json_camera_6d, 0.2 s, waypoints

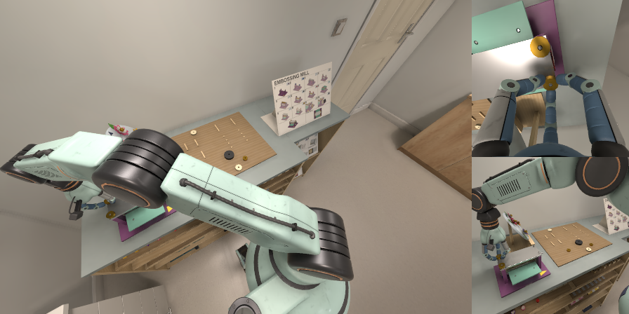R -475 159 581, 0 56 83, -98 -16 10, 19, tips 0 -17 146, 16 9 146, -14 9 146. Base. Camera 691, 0 -57 -82
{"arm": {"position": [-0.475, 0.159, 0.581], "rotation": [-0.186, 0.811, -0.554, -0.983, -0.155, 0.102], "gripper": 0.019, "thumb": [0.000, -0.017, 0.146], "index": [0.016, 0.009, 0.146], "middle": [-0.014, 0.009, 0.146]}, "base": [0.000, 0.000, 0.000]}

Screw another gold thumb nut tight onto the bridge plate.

{"arm": {"position": [-0.476, 0.160, 0.581], "rotation": [-0.426, 0.742, -0.517, -0.905, -0.351, 0.242], "gripper": 0.006, "thumb": [0.000, -0.007, 0.142], "index": [0.004, 0.003, 0.139], "middle": [-0.004, 0.001, 0.140]}, "base": [0.000, 0.000, 0.000]}
